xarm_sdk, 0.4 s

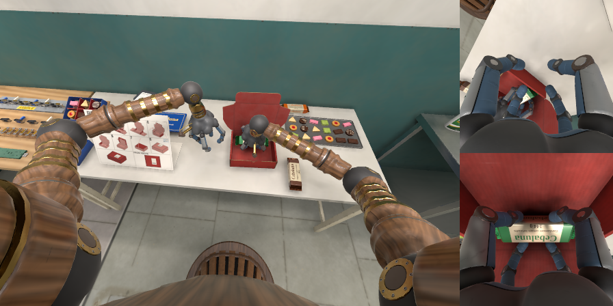R 747 -67 901, 42 1 -91, 61 73 30, 77, tips 0 -49 178, 48 0 178, -3 48 178, -46 4 178. L 643 154 1005, 0 -14 -99, -3 99 -14, 70, tips 0 45 179, 45 0 179, 0 -44 179, -44 0 179. Base. Head 5 55. Camera 111 7 1683, 57 5 -82, 9 -100 0
right.set_servo_cartesian([747.3, -66.7, 901.4, 161.8, 17.6, 134.3])
right.set_gripper_position(336)
right.move_thumb(0.0, -49.2, 178.0)
right.move_index(48.1, -0.3, 177.9)
right.move_middle(-2.6, 47.6, 177.8)
right.move_ring(-46.0, 4.2, 177.6)
left.set_servo_cartesian([642.7, 154.2, 1005.1, -171.8, 0.0, -178.2])
left.set_gripper_position(303)
left.move_thumb(0.0, 45.0, 179.1)
left.move_index(45.0, 0.2, 178.8)
left.move_middle(-0.4, -44.4, 178.9)
left.move_ring(-44.1, 0.4, 178.8)
base.move(0.0, 0.0, 0.0)
head.move(4.9, 55.0)

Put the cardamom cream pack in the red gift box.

right.set_servo_cartesian([748.6, -67.5, 898.9, 161.7, 17.6, 134.2])
right.set_gripper_position(273)
right.move_thumb(0.0, -43.3, 176.2)
right.move_index(37.1, 5.7, 174.9)
right.move_middle(2.4, 36.6, 174.9)
right.move_ring(-37.0, 1.2, 175.6)
left.set_servo_cartesian([642.3, 154.1, 1005.3, -171.8, 0.0, -178.2])
left.move_index(45.1, 0.2, 179.0)
left.move_middle(-0.4, -44.5, 178.9)
left.move_ring(-44.4, 0.4, 178.9)
base.move(0.0, -0.1, 0.0)
head.move(4.9, 55.1)
